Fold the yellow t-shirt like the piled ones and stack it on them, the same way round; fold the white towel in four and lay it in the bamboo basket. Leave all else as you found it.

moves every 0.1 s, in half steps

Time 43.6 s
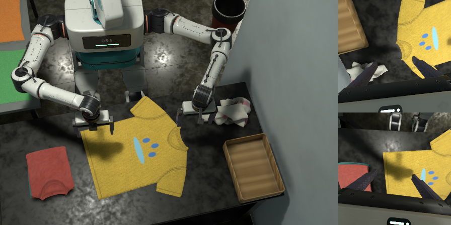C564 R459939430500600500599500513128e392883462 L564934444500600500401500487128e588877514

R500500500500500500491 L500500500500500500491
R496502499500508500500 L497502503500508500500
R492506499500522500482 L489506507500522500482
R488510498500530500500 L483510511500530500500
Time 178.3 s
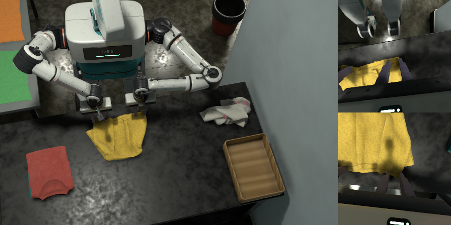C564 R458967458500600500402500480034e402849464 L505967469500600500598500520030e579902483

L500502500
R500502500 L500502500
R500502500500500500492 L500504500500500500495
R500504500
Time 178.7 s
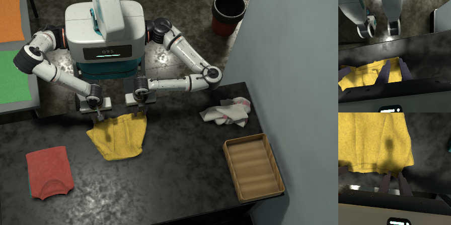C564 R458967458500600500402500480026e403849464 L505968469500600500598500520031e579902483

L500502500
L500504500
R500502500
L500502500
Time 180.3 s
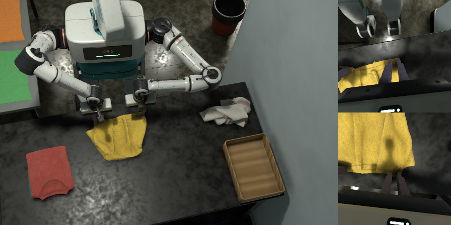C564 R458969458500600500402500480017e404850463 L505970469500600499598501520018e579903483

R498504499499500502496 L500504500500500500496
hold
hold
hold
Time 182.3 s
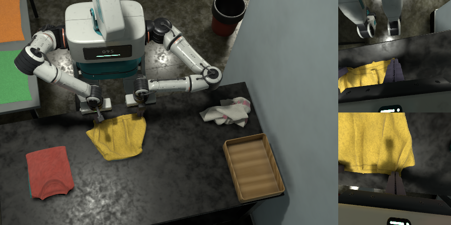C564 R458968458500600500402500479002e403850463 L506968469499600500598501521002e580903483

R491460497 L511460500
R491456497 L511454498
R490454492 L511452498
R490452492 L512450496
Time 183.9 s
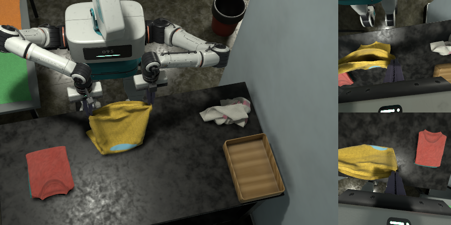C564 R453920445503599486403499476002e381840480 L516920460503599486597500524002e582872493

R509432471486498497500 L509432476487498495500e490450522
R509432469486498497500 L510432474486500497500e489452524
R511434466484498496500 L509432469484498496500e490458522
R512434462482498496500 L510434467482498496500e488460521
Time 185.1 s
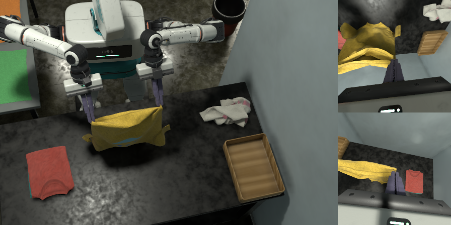C564 R461876417516584448404500471002e386835486 L524876437516584448596500530002e573849505

R518454440478496492500 L517454449477496494500e492492499
R519456437476494489500 L518456445478498492500e491494497
R520458435477494487500 L517458442478498492500e489494496
R521460433479492488500 L518458440478496492500
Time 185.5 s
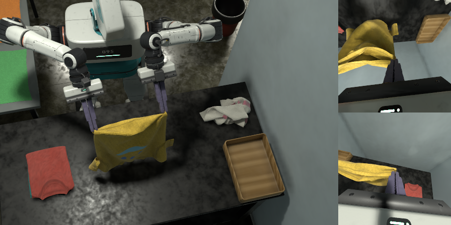C564 R466865402524571434406501467002e387835484 L528865423523572434595500532002e571847504

R521464433478492490500 L519462439479496494500
R523470432479492488500 L519472439479496492500
R523476434479492488500 L520478439479498492500
R522484436479494488500 L520484441481498493500
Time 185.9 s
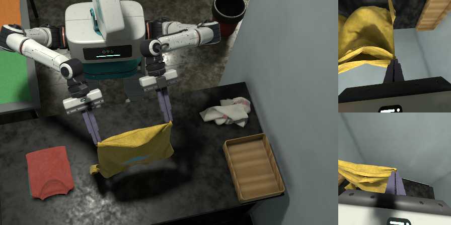C564 R470858387534558426408504461002e388839478 L532858409528559424594500534002e569848501

R521492437481494489500 L522492442485498494500
R520498439482494491500 L519498443485498494500
R520500441484494492500 L518500445485500494500
R521500444484494492500e515516478 L520500448487500495500
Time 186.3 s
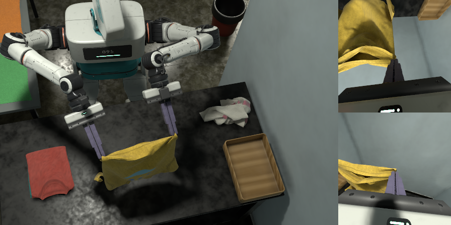C564 R475857373541546421410504456002e390843472 L536857397531549419593500536002e569850497

R520500446486494493500 L521500448489498496500
R520500448486496493500 L519500449489498496500
R519500449488496493500 L518502451489500496500
R518502451488496493500 L519502454489500496500
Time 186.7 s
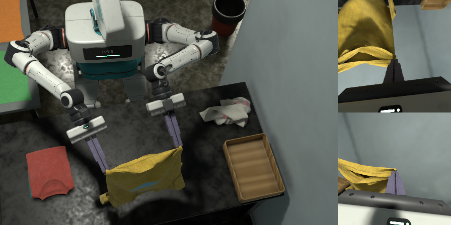C564 R479858361546535418412504453002e394848467 L541857385533542415593500536002e568853493

R519502454489496494500 L519502456491500497500
R516502457489496494500 L516502457493500497500
R517502461489496494500 L515504461493500497500
R513502464491498495500 L513504466494500498500
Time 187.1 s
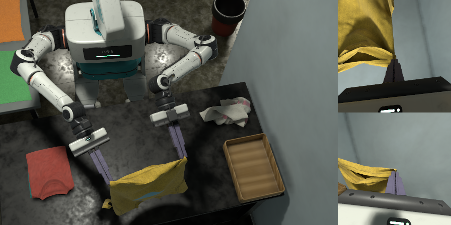C564 R483858352550527417414504449002e399853461 L545858376534536413593500536002e567856490

R508502478494498498500 L510502480496500499500
hold
hold
hold
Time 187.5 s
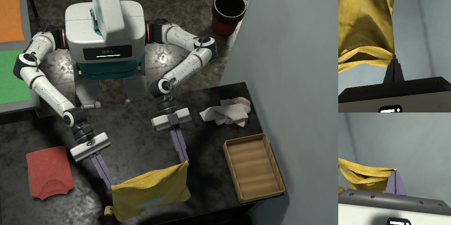C564 R485859349551524417414504449002e401855460 L546858373534534412593500536002e567857489

L500500500
hold
hold
hold
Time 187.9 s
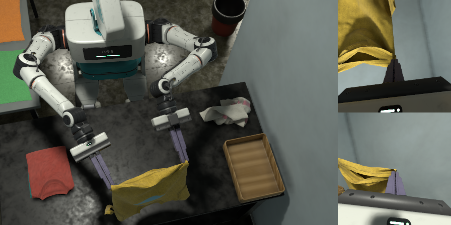C564 R485859349551524417414504449002e401855460 L546858373534534412593500536002e567857489

hold
hold
hold
hold
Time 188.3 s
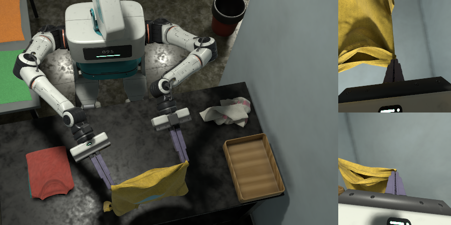C564 R484859349551524417414504449002e401855460 L546858373534534412593500536002e567857489

hold
hold
hold
hold
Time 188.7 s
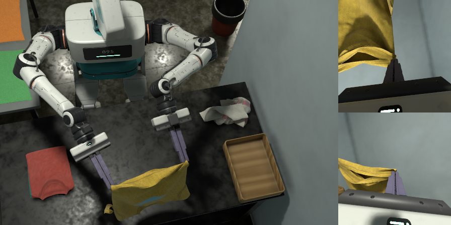C564 R484859349551524417414504449002e401855460 L546858373534534412593500536002e567857489

hold
hold
hold
hold
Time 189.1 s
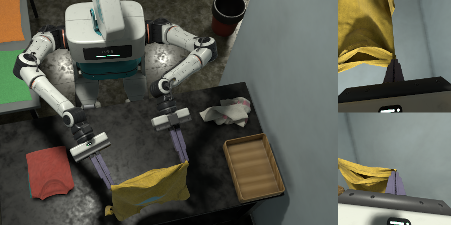C564 R484859349551524417414504449002e401855460 L546858373534534412593500536002e567857489

hold
hold
hold
hold
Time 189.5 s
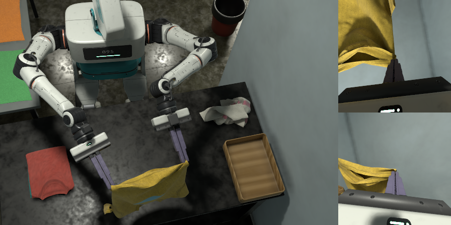C564 R484859349551524417414504449002e401855460 L546858373534534412593500536002e567857489

hold
hold
hold
hold
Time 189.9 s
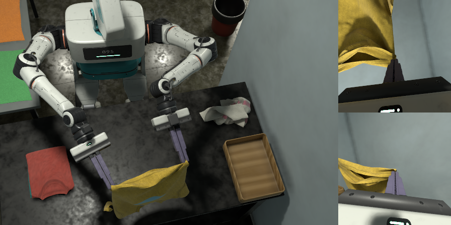C564 R484859349551524417414504449002e401855460 L546858373534534412593500536002e567857489

hold
hold
hold
hold
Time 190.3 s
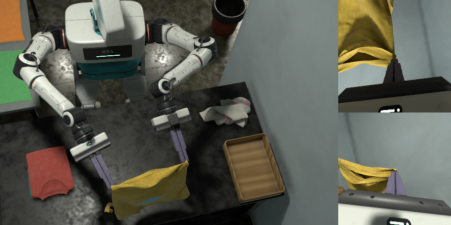C564 R485859349551524417414504449002e401855460 L546858373534534412593500536002e567857489

hold
hold
hold
hold
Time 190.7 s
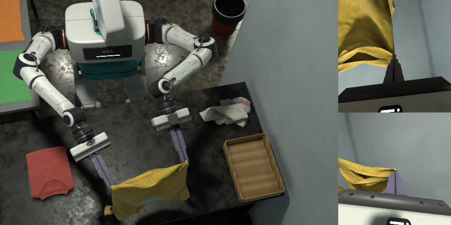C564 R485859349551524417414504449002e401855460 L546858373534534412593500536002e567857489

hold
hold
hold
hold
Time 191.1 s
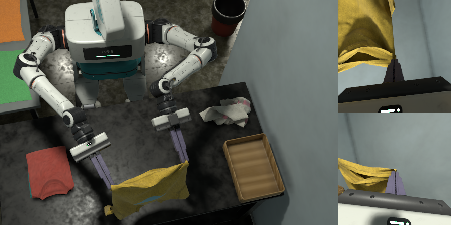C564 R484859349551524417414504449002e401855460 L546858373534534412593500536002e567857489

hold
hold
hold
hold
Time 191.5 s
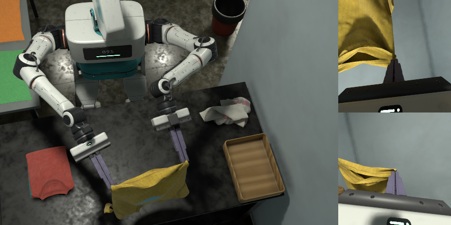C564 R484859349551524417414504449002e401855460 L546858373534534412593500536002e567857489

hold
hold
hold
hold
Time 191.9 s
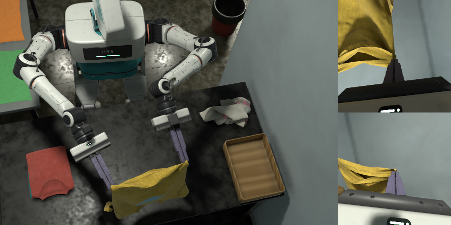C564 R484859349551524417414504449002e401855460 L546858373534534412593500536002e567857489

hold
hold
hold
hold
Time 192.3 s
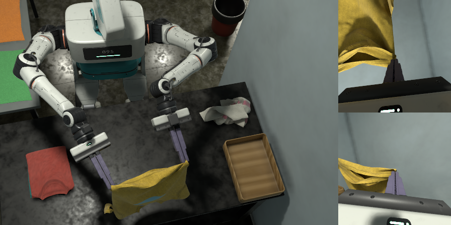C564 R484859349551524417414504449002e401855460 L546858373534534412593500536002e567857489

hold
hold
hold
hold
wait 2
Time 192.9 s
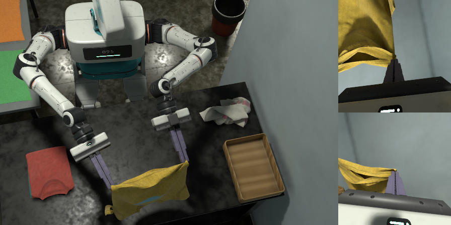C564 R484859349551524417414504449002e401855460 L546858373534534412593500536002e567857489

hold
hold
hold
hold
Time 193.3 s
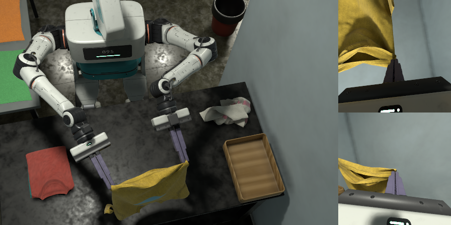C564 R484859349551524417414504449002e401855460 L546858373534534412593500536002e567857489

hold
hold
hold
hold
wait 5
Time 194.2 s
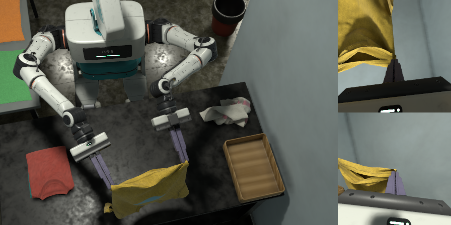C564 R484859349551524417414504449002e401855460 L546858373534534412593500536002e567857489

hold
hold
hold
hold
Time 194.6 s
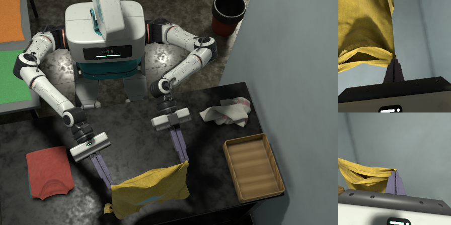C564 R484859349551524417414504449002e401855460 L546858373534534412593500536002e567857489

hold
R514502503501492498500 L514504503502498501500
R526506505501486496500 L530508507
R528514506502484494500 L535516509504500501500e522504515
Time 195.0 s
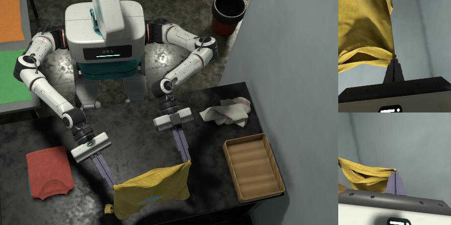C564 R486859349554524419416505446002e401858458 L548859374535535413593500537002e569858490

R528518510500486496500 L532520512506500502500e522504517
R524524515501488496500 L526524516506500502500e522506515
R524530522504490500500 L523528519507500503500
R514532525506494500500 L514532525509498503500
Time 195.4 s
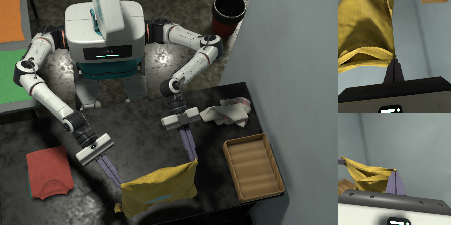C564 R493864353563524426423508437002e399861456 L555865377534539415593500537002e574860493

R504534529509498503500 L504534529509498503500
R491532535514502507500 L492532533511500504500
R483532539518506509500 L482530536511500504500
R477530538517508511500 L475530538511500504500
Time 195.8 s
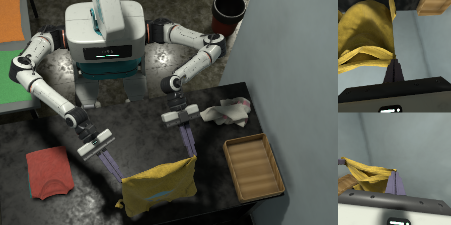C564 R492872360560534428421511439002e395858459 L554872384533547418593500537002e577861496

R473532537517508511500 L473530539513500505500
R469532538515508510500 L471530538512500507500
R466530539515508512500e482474525 L467530537512498507500
R465530538515508512500 L465530536513500505500
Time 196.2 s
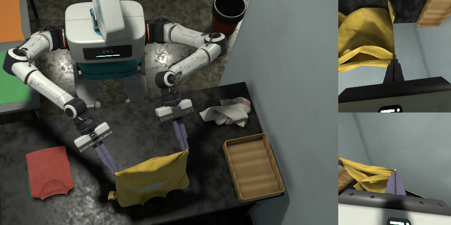C564 R486878367554545429417512445002e391852464 L548878392531554422593500537002e578860496

R465532538513508511500 L465532538513500505500
R465534538513508511500 L464534540513500505500e495490502
R468536539515508512500 L466536541513500505500
R468538541515508512500 L468536541515500506500
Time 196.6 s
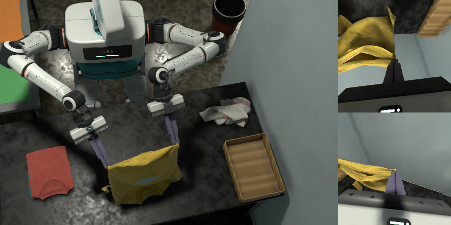C564 R478885376545556431413509451002e387848468 L540885400529563428593500537002e577859497

R468538541515506512500 L468540539515500506500
R468540541515506510500 L468540541515500506500
R469540542515506510500 L469542542515498506500
R471542545515504512500 L471542543515500506500
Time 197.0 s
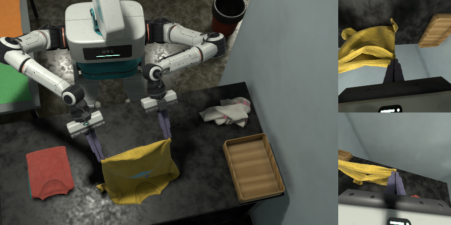C564 R470895386536568436410507457002e384846471 L532895411526572436593500538002e576859496

R473544545515504512500 L473542545515500506500
R477544545517504511500 L474544546515500506500
R479544545518502509500e495496507 L477546545515500506500e502502501
R479546545518502509500 L480546544515500506500e504502501
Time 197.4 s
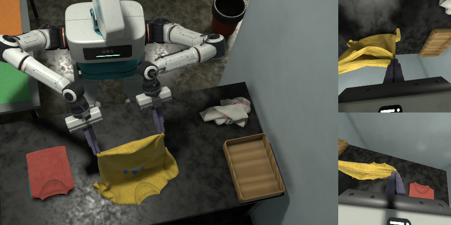C564 R465905396528578445408505460002e382846473 L527905421523580444593499537002e576860495

R479546545516502508500 L481546546515500506500e504506500
R481548546516500508500 L481548546514500507500
R481548546515500510500 L481548546514498507500
R483548545515502510500 L481546544515500506500
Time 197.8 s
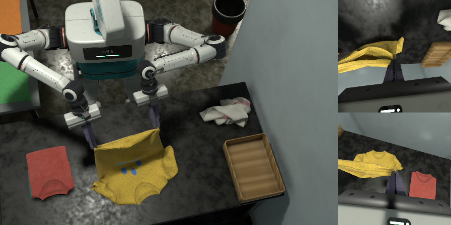C564 R460915407523586454408504461002e380846473 L522915431519586453593500537002e578862495

R483548545514502507500 L483546545513500505500
R483548545512502507500 L483548545513500505500
R483546545511502506500 L483548545513500505500
R484546543510502508500 L486546544511500504500e503508497
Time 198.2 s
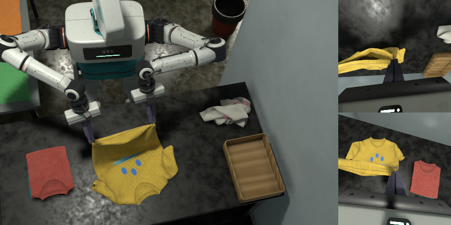C564 R457926417517591462407502463002e379847473 L519926441516591462593500537002e579865493

R484546543510500508500 L486546544511500504500e503506499
R486546544511500506500 L486546544511500504500
R487546542511502506500 L487544542511500504500
R485544539511500506500e505498498 L485544541511500504500
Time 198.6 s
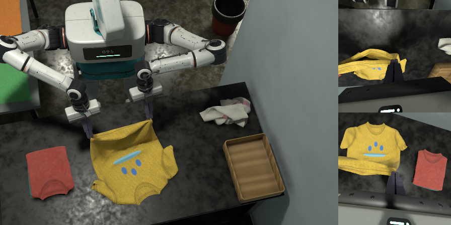C564 R454935425513594468407500463002e379847473 L516935450513594468593500537002e579868492

R485544541511500504500e501502496 L485544539511500504500
R485542539509500503500e492516488 L485542539511500504500
R486542537509500503500e488526481 L485542539509500503500
R486540537509500503500e491522484 L484542537509500503500
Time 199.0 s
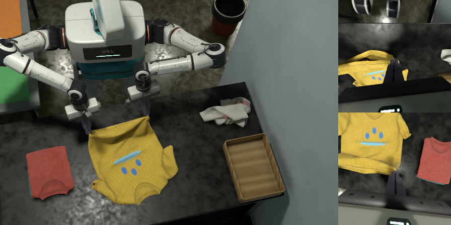C564 R450946435509597476407500463002e378850470 L512946460510597476593499537002e579871490

R484540537509500503500 L485540535509500503500
R485538535509502503500 L487538536509500503500
R487536534509502503500 L487536534509500505500
R487534534509500503500e499520487 L486534533509500505500
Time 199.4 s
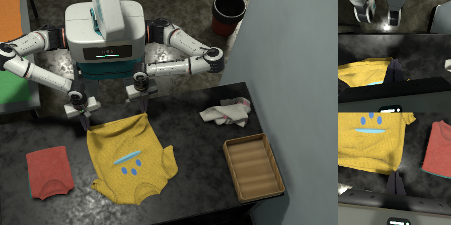C564 R447954443507598483407500464002e377853468 L509954467507598483593500537002e578874487

R488534532509500503500e492530482 L488532532509500503500
R489532530509500503500e494526483 L489532530509500503500
R487530529509500503500 L487530529507500503500
R487528529507500505500 L489528530507500503500
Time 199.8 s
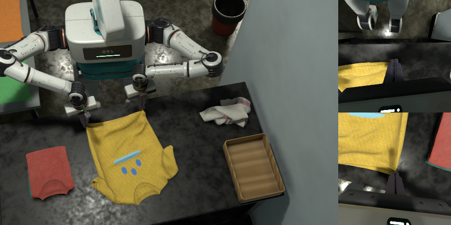C564 R444961450504599490407500464002e376858465 L506961474505599490593500537002e576878484

R488526527507500505500 L490526526507500503500
R491524524507500503500e496522488 L489524524507498503500
R492522522506500502500e486532486 L490520522507500503500
R493512512504500501500 L493512512
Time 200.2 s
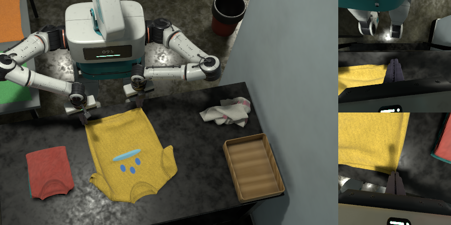C564 R442966455502600494407500464002e375863462 L504966479503600495593499537002e575881482

R499502504 L499504504
hold
hold
hold
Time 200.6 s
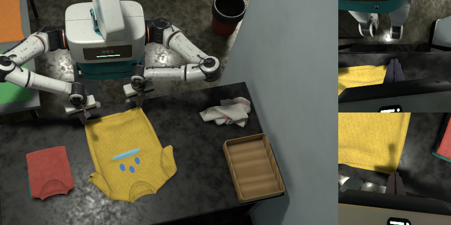C564 R442967456501600495407500463002e375863462 L504967480502600496593499537002e575882482

R496502499504500501515 L504502501503498503515
R493504497508500501524 L507504503509498505524
R491504495508500501500 L509502503
R491500497 L509500503
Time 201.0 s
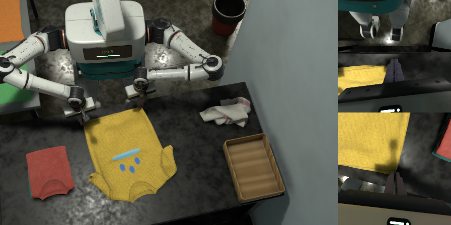C564 R441968455501600500407501463006e374865462 L505968481500600500593500537002e578883484

R493494497499500502500 L507494503
R498486499 L502486501
R506476496 L498474493e500482504
R509468493 L498468489e500476506
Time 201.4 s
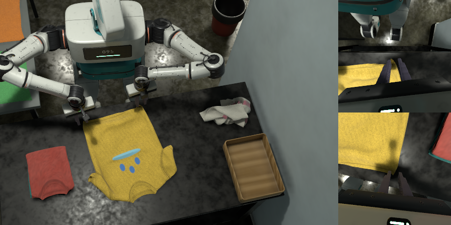C564 R441964454500600499407500463026e373864463 L506963480500600499593500537026e579882486

R506476496 L499478491
hold
R501500498
hold
